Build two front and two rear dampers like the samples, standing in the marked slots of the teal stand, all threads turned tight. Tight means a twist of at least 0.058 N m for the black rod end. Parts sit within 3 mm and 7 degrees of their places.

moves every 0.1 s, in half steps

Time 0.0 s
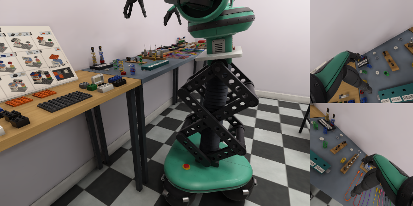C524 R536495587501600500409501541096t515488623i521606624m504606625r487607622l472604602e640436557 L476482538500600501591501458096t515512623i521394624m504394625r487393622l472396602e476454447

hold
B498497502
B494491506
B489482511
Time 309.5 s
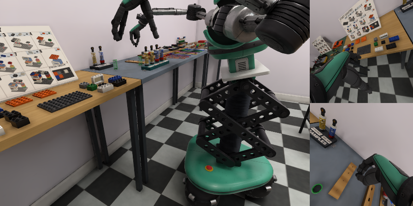C524 R469525575500600501408500540004t515536624i524556625m506555625r490542556l478542551e575477587 L487504390501600500599499487096t515512623i521394624m504394625r487393622l472396602e570500345

R574472469499464498500e569502528
R576476468499464498500e569508525
R577478469499464498500e567514522
R577484469499464498500e567518519
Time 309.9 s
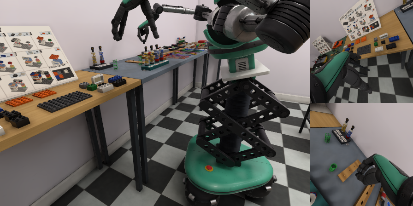C524 R485520568500600501401500515004t515537624i524556625m506555626r490542556l478542551e589479593 L487504390501600500599499487096t515512623i521394624m504394625r487393622l472396602e570500345

R579488468499464498500
R579492468499464498500
R579498468499466498500
R577504469499466498500
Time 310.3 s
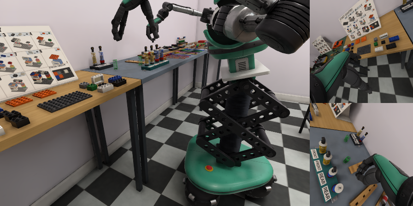C524 R501518561500600501401500489004t515537624i524556625m506555626r490542556l478542551e603484595 L487504390501600500599499487096t515512623i521394624m504394625r487393622l472396602e570500345

R568512474499468498500
R556520478499472498500
R535524486499480498500
R517522492499480498500
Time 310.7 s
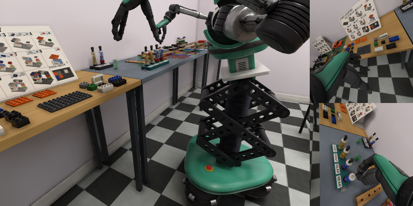C524 R513521557500600500405500470004t515537624i524556625m506555626r490542556l478542551e612490596 L487504390501600500599499487096t515512623i521394624m504394625r487393622l472396602e570500345

R508514497500450497500
R503506500500416497500
R500500500499398498500e453482501
R500498500498394501500
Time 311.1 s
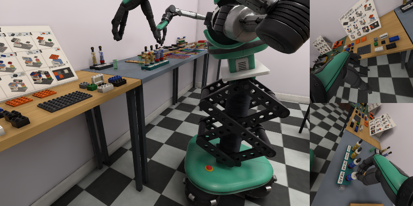C524 R514523556501600500431501427004t515537624i524556625m506555626r490542556l478542551e607489596 L487504390501600500599499487096t515512623i521394624m504394625r487393622l472396602e570499345

R500498500498394501500e424476495
R500502500500400500500
R499500498500436500500
R500500500500474500500
